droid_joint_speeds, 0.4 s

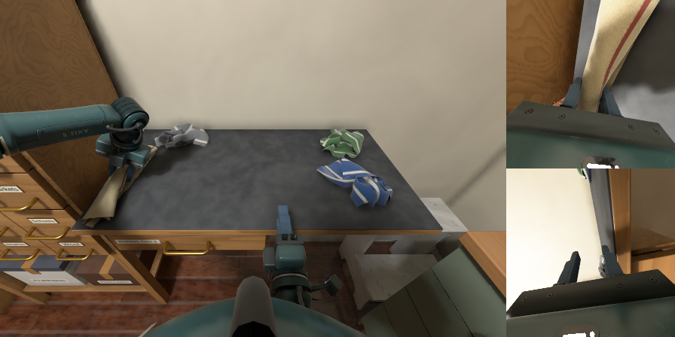R joints 4 25 -67 127 -71 -73 164, 381 -65 899, 100 0 -1, -1 0 -100, 41. L joints 94 44 -107 81 -107 93 -143, 534 375 887, 0 47 -88, -1 -88 -47, 33. Torso joints 356. Base. Head 0 42. Camera 113 0 1290, 74 0 -67, 0 -100 0

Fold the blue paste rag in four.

[0.00, 0.00, 0.00, 0.00, 0.00, 0.00, 0.00, 0.63, 0.00, 0.04, 0.05, 0.00, 0.07, -0.04, -0.04, 0.68, 0.000, 0.000, 0.000, 0.000, 0.00, 0.00]
